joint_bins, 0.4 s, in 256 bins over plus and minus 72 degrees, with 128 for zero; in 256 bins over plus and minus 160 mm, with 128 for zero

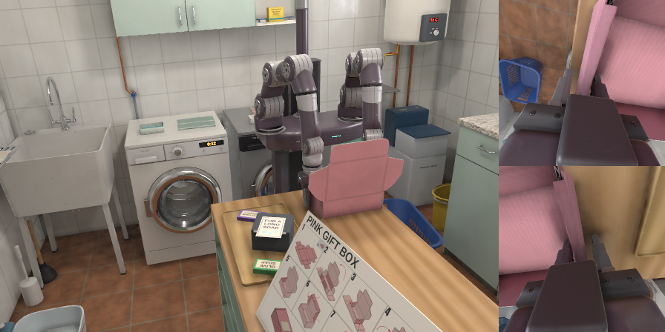R joints -11 29 34 103 -1 13 10, 389 -127 22, 1 0 -100, 2 -100 0, 36. L joints -15 27 38 100 -1 16 16, 384 103 23, -1 1 -100, 1 -100 -1, 36. Torso joints 759. Base. Camera 1630 -613 746, -90 19 -39, 23 97 -6

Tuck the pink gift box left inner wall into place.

128 128 128 128 128 128 128 0 128 128 128 128 128 128 128 98 128 128 128 128
